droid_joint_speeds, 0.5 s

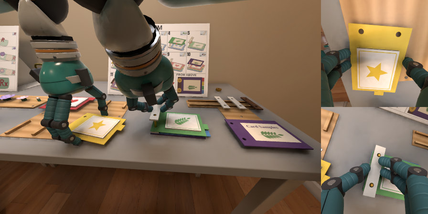R joints 93 28 -84 117 -131 100 7, 434 -4 55, 59 -13 -80, 11 -97 23, 14, tips 0 -15 145, 12 14 146, -12 17 147. L joints 76 57 -67 112 81 -87 -126, 417 162 19, -1 0 -100, 96 -28 -1, 86, tips 0 56 145, 12 -47 147, -12 -47 147. Torso joints 472. Base. Head -3 30. Camera 198 -5 188, 87 -4 -50, -5 -100 0

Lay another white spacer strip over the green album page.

[-0.06, -0.03, -0.07, -0.04, -0.08, -0.04, 0.02, 0.92, 0.000, 0.000, 0.000, 0.000, 0.000, 0.000, 0.000, 0.000, 0.000, 0.00, 0.00, 0.00, 0.00, 0.00, 0.00, 0.00, 0.43, 0.000, 0.000, 0.000, 0.000, 0.000, 0.000, 0.000, 0.000, 0.000, 0.000, 0.000, 0.000, 0.000, 0.00, 0.00]
